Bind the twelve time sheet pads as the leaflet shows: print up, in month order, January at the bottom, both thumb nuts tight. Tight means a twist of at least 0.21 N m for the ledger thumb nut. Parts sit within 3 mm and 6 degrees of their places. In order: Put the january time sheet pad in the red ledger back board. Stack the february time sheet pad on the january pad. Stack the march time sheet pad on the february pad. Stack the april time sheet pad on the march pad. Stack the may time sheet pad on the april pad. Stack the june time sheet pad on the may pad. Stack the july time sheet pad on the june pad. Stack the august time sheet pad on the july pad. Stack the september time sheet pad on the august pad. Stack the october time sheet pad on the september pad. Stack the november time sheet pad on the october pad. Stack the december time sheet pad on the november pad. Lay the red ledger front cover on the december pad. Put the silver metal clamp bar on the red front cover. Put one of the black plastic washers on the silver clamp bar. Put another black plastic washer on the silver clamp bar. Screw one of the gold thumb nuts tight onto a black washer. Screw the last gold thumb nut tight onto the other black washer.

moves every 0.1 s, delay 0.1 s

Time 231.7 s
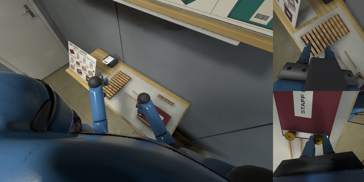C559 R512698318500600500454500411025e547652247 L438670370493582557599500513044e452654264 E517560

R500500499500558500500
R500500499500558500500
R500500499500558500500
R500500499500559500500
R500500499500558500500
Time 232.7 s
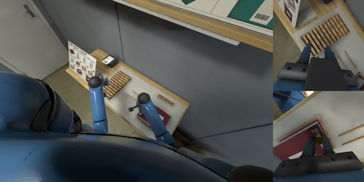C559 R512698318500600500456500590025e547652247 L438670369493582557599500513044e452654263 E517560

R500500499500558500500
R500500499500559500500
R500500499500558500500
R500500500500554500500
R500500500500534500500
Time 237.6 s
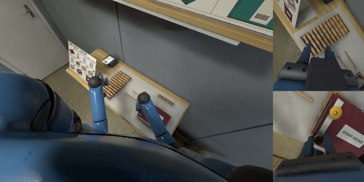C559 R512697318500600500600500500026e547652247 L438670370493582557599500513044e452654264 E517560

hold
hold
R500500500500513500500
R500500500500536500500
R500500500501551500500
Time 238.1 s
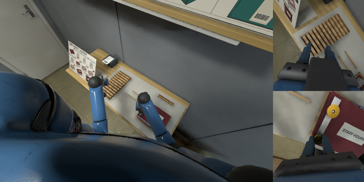C559 R512697318500600500599500484025e547652247 L438670370493582557599500513044e452654264 E517560

R500500500501555500500
R500500500500556500500
R500500500500556500500
R500500500500556500500
R500500500500556500500
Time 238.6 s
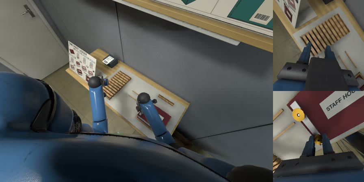C559 R512697318500600500535500406025e547652247 L438670370493582557599500513044e452654264 E517560

R501500500500556500500
R501500500500556500500
R501500499500556500500
R500500499500556500500
R500500499500556500500
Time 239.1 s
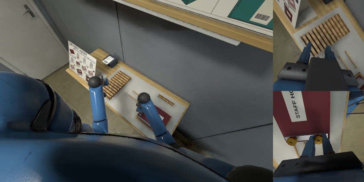C559 R512697318500600500435500424025e547652247 L438670369493582557599500513044e452654263 E517560

R500500499500556500500
R500500499500556500500
R500500499500556500500
R500500499500556500500
R500500499500556500500
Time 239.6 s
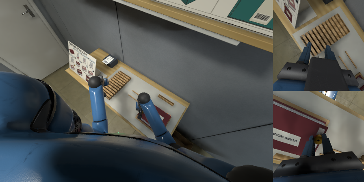C559 R512697318500600500402500520025e547652247 L438670369493582557599500513044e452654263 E517560

R500500499500556500500
R500500499500556500500
R500500499500556500500
R500500499500556500500
R499500499500556500500
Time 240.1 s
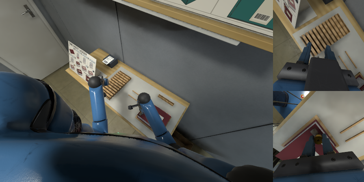C559 R512697318500600500471500596025e547652247 L438670369493582557599500513044e452654263 E517560

R499500499500556500500
R499500500500556500500
R499500500500556500500
R500500500500543500500
R500500500500520500500
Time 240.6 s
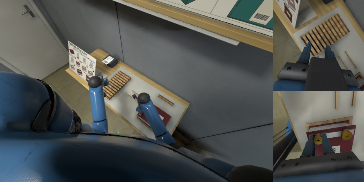C559 R512698318500600500568500574025e547652247 L438670370493582557599500513044e452654264 E517560

R500500500500505500500
hold
hold
R499500500500500500510
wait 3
R500500500
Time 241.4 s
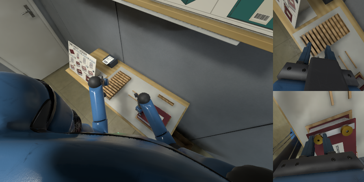C559 R512698318500600500575500566034e547652247 L438670370493582557599500513044e452654264 E517560

hold
R501500500500487500500
R500500500500465500500
R500500500500450500500
R500499500500445500500
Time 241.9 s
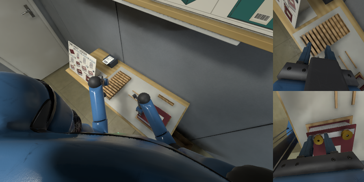C559 R512698318500600500556500583035e547652247 L438670370493582557599500513044e452654264 E517560

R500499500500444500500
R500500500500444500500
R500500500500444500500
R500500499500444500500
R500500499500444500500
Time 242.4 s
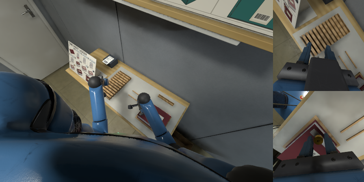C559 R512698318500600500455500589035e547652247 L438670370493582557599500513044e452654264 E517560

R500500500500444500500
R500500500500444500500
R500499500500444500500
R500499500500444500500
R500500500500444500500
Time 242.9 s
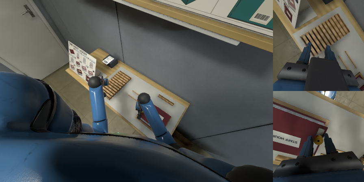C559 R512698318500600500400500504035e547652247 L438670370493582557599500513044e452654264 E517560

R500500500500444499500
R500500500500444499500
R500500500500444500500
R500500500500444500500
R500499500500444500500
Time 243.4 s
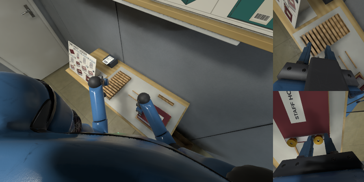C559 R512698318500600500449500414035e547652247 L438670370493582557599500513044e452654264 E517560

R500499500500444500500
R500500500500444500500
R500500499500444500500
R500500500500444500500
R500500500500445500500
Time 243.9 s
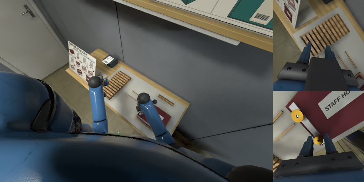C559 R512698318500600500551500414035e547652247 L438670370493582557599500513044e452654264 E517560

R500500500500445500500
R500499500500444500500
R500499500500457500500
R500500500500479500500
hold
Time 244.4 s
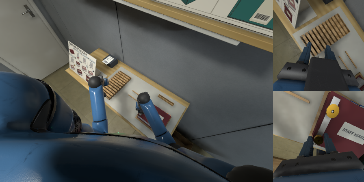C559 R512698318500600500600500495035e547652247 L438670370493582557599500513044e452654264 E517560

hold
hold
R500499500500500500465
hold
hold
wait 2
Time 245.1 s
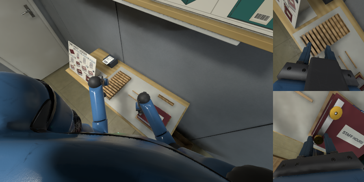C559 R512698318500600500600500500032e547652247 L438670370493582557599500513044e452654264 E517560

R500500499
R500500499500513500500
R500500499500536500500
R500500499501551500500
R500500499501555500500
